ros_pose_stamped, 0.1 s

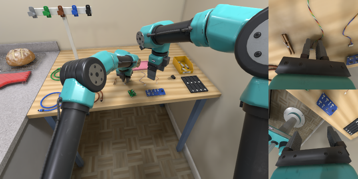R 609 -129 219, 3 3 -100, 79 -61 0, 79. L 806 25 27, 20 -9 -98, -37 -93 1, 20. Camera 54 -3 608, 74 -3 -67, -4 -100 0
right_pose: {position: {x: 0.6093, y: -0.1290, z: 0.2187}, orientation: {x: -0.898, y: -0.439, z: -0.019, w: 0.009}}
right_gripper: {position: 0.0790}
left_pose: {position: {x: 0.8056, y: 0.0255, z: 0.0267}, orientation: {x: 0.977, y: -0.184, z: 0.106, w: 0.025}}
left_gripper: {position: 0.0204}

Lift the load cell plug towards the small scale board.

left_pose: {position: {x: 0.8061, y: 0.0254, z: 0.0212}, orientation: {x: 0.977, y: -0.182, z: 0.108, w: 0.022}}
